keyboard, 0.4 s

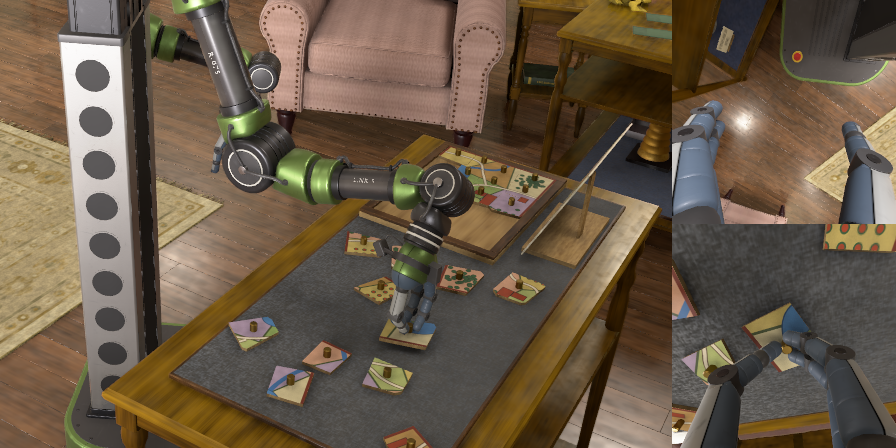R 180 990 1321, 0 100 0, 62 0 78, 3, tips 0 -11 145, 12 8 146, -12 11 146. L -140 1087 2023, 16 99 -1, -99 16 4, 126, tips 0 75 145, 12 -74 147, -12 -74 147. Base. Camera 1826, 3 52 85, 100 -6 0

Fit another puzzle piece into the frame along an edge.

R> d7 r39 w34 k6 e6 l12 x3
